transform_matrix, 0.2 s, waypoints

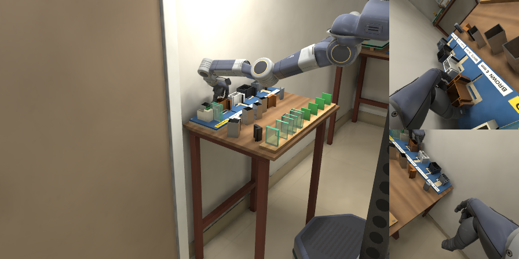R 389 -341 177, 0 0 -100, 97 26 0, 54, tips 15 -1 124, 15 94 125, 6 43 74, -10 40 66, -21 39 60. L 662 167 56, 14 1 -99, -1 100 1, 43, tips 15 -7 125, 16 -85 125, 6 -45 63, -10 -42 56, -22 -42 51. Base. Camera -464 1627 880, 59 -66 -46, -76 -65 -3
right matrix: -0.261 0.965 -0.004 0.389 0.965 0.261 0.003 -0.341 0.004 -0.003 -1.000 0.177; gripper: 0.054; thumb: 0.015 -0.001 0.124; index: 0.015 0.094 0.125; middle: 0.006 0.043 0.074; ring: -0.010 0.040 0.066; little: -0.021 0.039 0.060
left matrix: -0.989 -0.007 0.145 0.662 -0.006 1.000 0.009 0.167 -0.145 0.008 -0.989 0.056; gripper: 0.043; thumb: 0.015 -0.007 0.125; index: 0.016 -0.085 0.125; middle: 0.006 -0.045 0.063; ring: -0.010 -0.042 0.056; little: -0.022 -0.042 0.051
base: 0.000 0.000 0.000

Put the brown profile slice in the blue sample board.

right matrix: -0.261 0.965 -0.004 0.389 0.965 0.261 0.003 -0.342 0.004 -0.003 -1.000 0.177; middle: 0.006 0.044 0.074; ring: -0.010 0.040 0.065; little: -0.022 0.039 0.059
left matrix: -0.971 -0.008 0.238 0.661 -0.006 1.000 0.007 0.169 -0.238 0.005 -0.971 0.053; gripper: 0.028; thumb: 0.017 -0.037 0.121; index: 0.018 -0.055 0.120; middle: 0.006 -0.044 0.064; little: -0.021 -0.042 0.051
